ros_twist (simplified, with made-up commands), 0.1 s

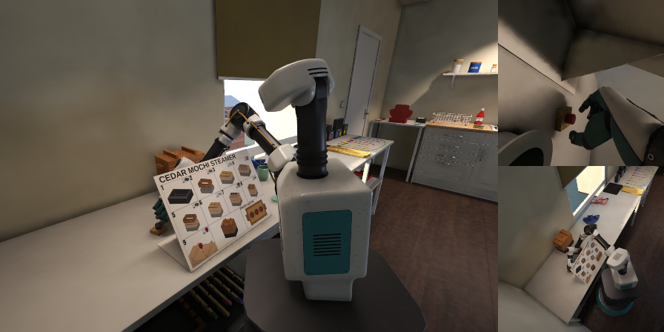R 515 -222 926, 61 28 -74, -42 91 0, 27, tips 15 17 124, 15 73 126, 7 43 74, -10 40 66, -22 38 59. Base. Camera 156 474 1399, 4 -94 -34, -100 -5 1

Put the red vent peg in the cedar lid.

twist: {linear: {x: -0.001, y: 0.001, z: -0.037}, angular: {x: 0.00, y: 0.00, z: 0.00}}
gripper: {position: 0.020}
thumb: {thumb_x: 0.001, thumb_y: 0.012, thumb_z: 0.000}
index: {index_x: 0.000, index_y: -0.016, index_z: 0.000}
middle: {middle_x: 0.000, middle_y: 0.000, middle_z: 0.000}
ring: {ring_x: 0.000, ring_y: 0.000, ring_z: 0.000}
little: {little_x: 0.000, little_y: 0.000, little_z: 0.000}
cmd_vel: {linear: {x: 0.000, y: 0.000}, angular: {z: 0.00}}
